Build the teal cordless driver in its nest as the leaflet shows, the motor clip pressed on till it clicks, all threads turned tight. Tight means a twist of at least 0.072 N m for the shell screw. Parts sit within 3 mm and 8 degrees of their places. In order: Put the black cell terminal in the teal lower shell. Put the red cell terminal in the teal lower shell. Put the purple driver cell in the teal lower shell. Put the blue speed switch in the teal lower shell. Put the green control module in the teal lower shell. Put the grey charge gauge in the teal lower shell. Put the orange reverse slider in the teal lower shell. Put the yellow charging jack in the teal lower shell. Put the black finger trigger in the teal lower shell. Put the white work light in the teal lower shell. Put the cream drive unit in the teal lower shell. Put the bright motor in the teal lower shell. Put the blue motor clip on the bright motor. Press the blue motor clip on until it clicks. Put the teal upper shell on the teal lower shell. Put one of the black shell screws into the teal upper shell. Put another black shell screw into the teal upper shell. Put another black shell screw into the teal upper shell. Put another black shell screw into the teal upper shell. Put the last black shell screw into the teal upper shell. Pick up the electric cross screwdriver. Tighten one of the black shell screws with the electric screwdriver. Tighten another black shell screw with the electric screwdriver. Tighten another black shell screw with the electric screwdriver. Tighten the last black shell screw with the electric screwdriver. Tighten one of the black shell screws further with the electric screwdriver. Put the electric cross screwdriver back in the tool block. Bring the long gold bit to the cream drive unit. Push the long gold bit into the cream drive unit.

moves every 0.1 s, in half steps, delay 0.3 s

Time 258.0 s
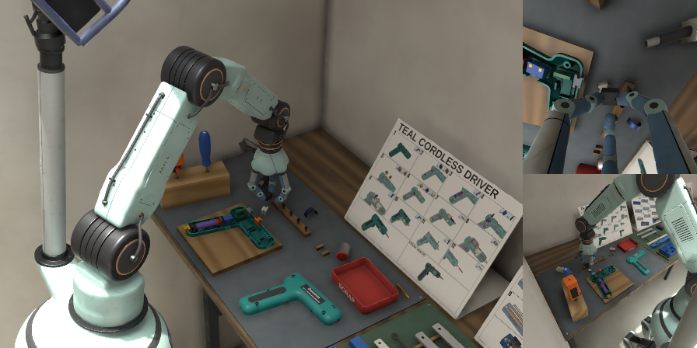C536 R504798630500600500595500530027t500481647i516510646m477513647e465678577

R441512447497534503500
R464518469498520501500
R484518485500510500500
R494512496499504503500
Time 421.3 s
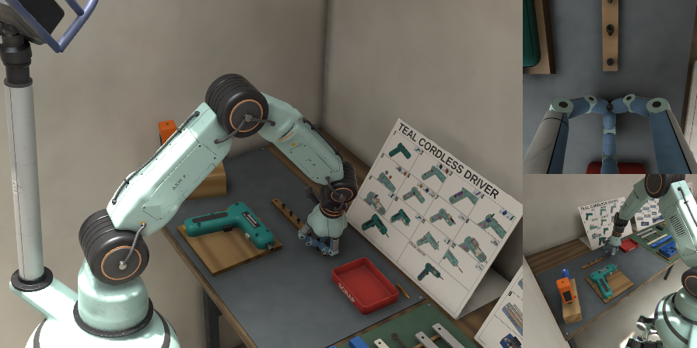C536 R537811596487597522599513503001t500491634i509505634m494503631e488687562

hold
hold
Ri498498498m501500499
Rt500498499i502500499m497502500
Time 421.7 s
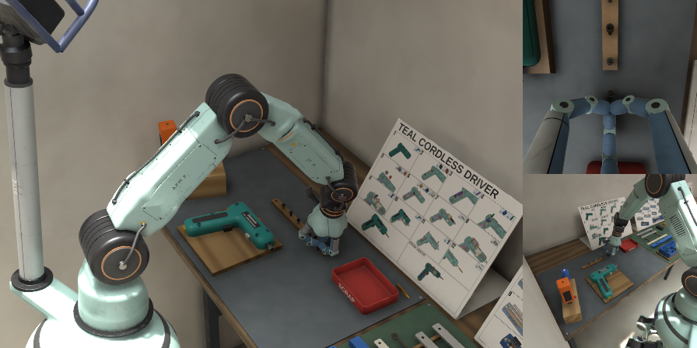C536 R537811596487597522599513503000t500492633i507505633m494503632e488687562

Rt500492500i507503500m492505501
Rt500489500i509505500m490506501
hold
Rm494504501
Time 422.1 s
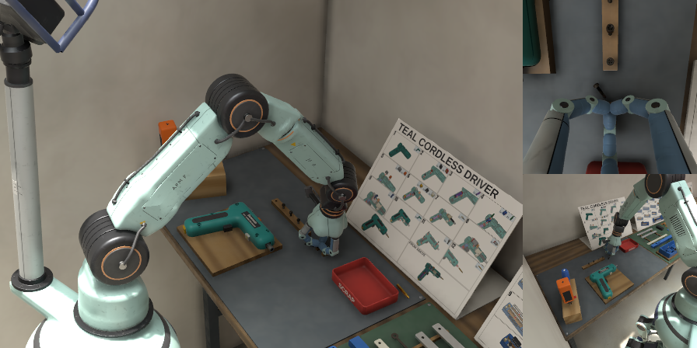C536 R537811596487597522599513503000t500492633i507505632m493504631e488687562

Rm495503502
Rm495503502
hold
Rm496503503
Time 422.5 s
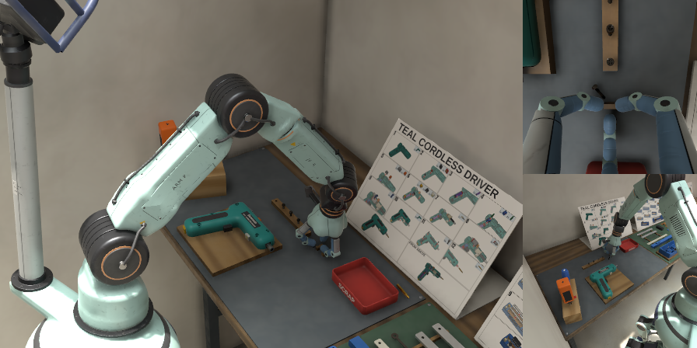C536 R537811596487597522599513503020t500481633i515509632m486508631e488687562

hold
Rm496502503
R501502497m496502503
hold
R500500500m496502503
R500500500m496502504
R500500500
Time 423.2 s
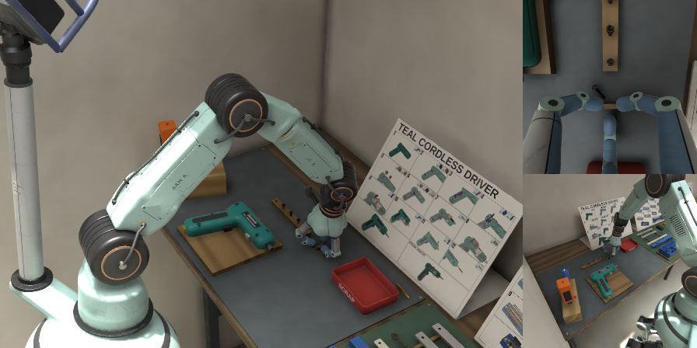C536 R537811596487597522599513503022t500481633i516509632m484509632e488687562

hold
hold
R502498499t500504500i497498500m501499502
R500494500t500505500i496497500m504497500
R500488500t500505500m505497499
